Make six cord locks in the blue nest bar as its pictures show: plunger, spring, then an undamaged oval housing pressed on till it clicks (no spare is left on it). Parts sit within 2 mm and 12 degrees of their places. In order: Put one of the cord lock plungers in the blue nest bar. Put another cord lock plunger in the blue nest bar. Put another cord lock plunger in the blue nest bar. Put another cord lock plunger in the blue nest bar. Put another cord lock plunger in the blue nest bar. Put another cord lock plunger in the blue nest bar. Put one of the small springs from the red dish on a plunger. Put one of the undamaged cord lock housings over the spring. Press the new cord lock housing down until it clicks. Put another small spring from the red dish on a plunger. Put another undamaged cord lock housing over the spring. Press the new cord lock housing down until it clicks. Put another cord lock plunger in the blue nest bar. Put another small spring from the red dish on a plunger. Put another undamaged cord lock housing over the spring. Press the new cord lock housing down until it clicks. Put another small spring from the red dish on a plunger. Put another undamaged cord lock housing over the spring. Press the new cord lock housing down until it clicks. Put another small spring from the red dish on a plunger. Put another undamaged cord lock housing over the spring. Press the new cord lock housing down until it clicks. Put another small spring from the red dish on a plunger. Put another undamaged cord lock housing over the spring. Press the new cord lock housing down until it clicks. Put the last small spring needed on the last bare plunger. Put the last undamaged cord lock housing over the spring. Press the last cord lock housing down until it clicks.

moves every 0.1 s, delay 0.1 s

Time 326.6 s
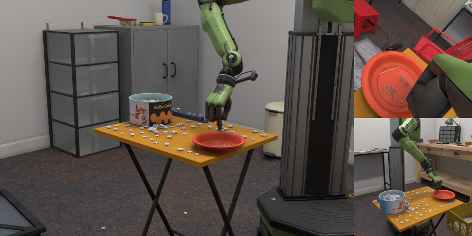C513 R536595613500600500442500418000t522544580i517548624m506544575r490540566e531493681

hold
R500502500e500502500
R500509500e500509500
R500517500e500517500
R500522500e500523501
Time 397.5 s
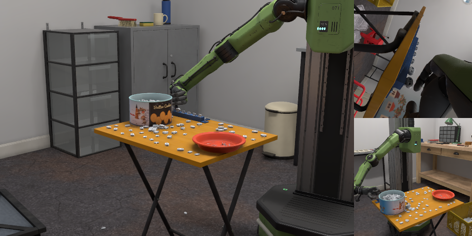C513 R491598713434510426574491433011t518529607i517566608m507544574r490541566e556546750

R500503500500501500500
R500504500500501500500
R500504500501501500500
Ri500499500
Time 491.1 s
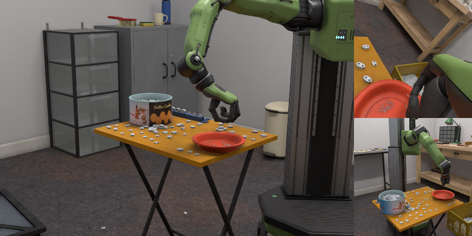C513 R539589600505600500597495478000t517539606i519551608m506544568r490541560e533491646

hold
R500500500
hold
hold
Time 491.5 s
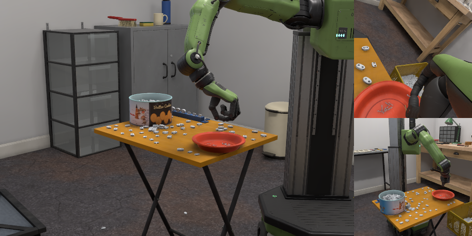C513 R539589600505600500597495478000t517539606i519551608m506544568r490541560e533490646

hold
B500500496
B500500488
B500500476
R499500501 B500500464
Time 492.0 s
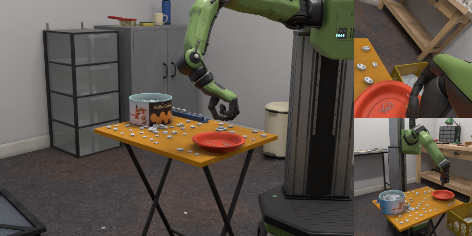C513 R538589602505600500597495477000t517539606i519551608m506544568r490541560e532490648

B500500453
B500500445
B500500437
R500500501 B500500431
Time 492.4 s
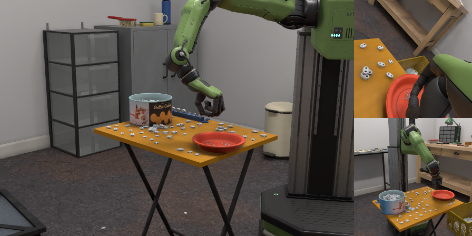C513 R527589618505600499593495465000t517539606i519551608m506544568r490541560e527490664

B500500425
B500500421
B500500420
R500499500 B500500420
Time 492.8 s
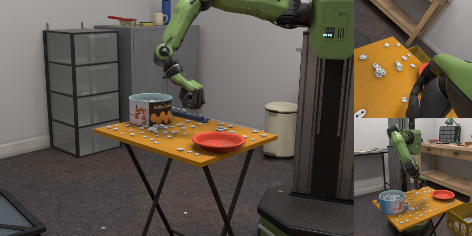C513 R513589647505600498584495445000t517539606i519551608m506544568r490541560e524490692

B500500422
B500500424
B500500430
B500500437
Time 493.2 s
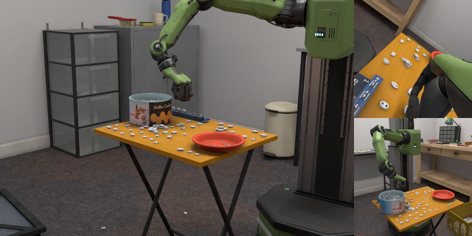C513 R506589681504600497569495428000t517539606i519551608m506544568r490541560e527490722

B500500445
B500500454
B500500464
R501500499 B500500475
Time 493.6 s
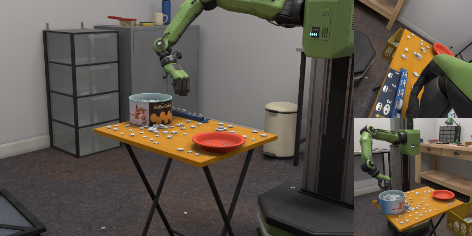C513 R506589706503600496556495417000t517539606i519551608m506544568r490541560e533490743

R501500498 B500500486
R500499498
hold
hold
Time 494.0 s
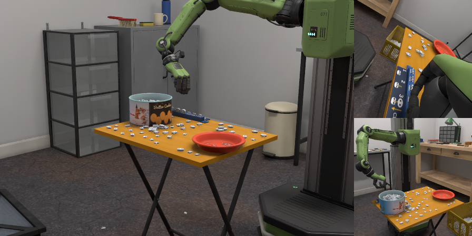C513 R507589713503600496551495414000t517539606i519551608m506544568r490541560e536490749

hold
R500500499498500502500
R500501498496499504500
R500501498494498506500
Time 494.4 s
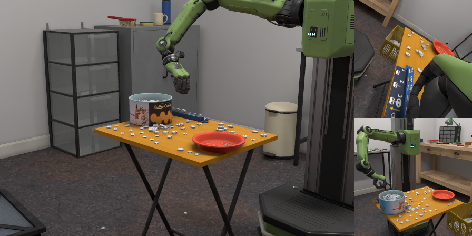C513 R506589712501600494552494415000t517539606i519551608m506544568r490541560e536490749

R499501497493498507500
R499501495491498509500
R500502495489498511500
R500502495489498512500
